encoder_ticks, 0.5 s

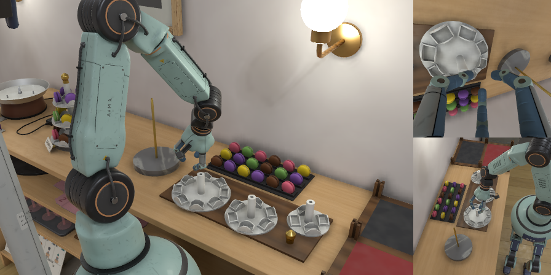R joints 102 12 134 53 43 -118, 12 -380 982, 38 -18 -91, 82 -39 42, 37, tips 0 -27 147, 23 14 147, -23 13 146. Torso joints 263. Base. Camera -681 469 1656, 53 -70 -48, -80 -59 -1
3206,2187,3569,2646,2533,706,37,0,-27,147,23,14,147,-23,13,146,263,0,0,2048

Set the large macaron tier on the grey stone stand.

3250,2211,3603,2758,2481,669,37,0,-27,146,23,14,146,-22,13,146,263,0,0,2048
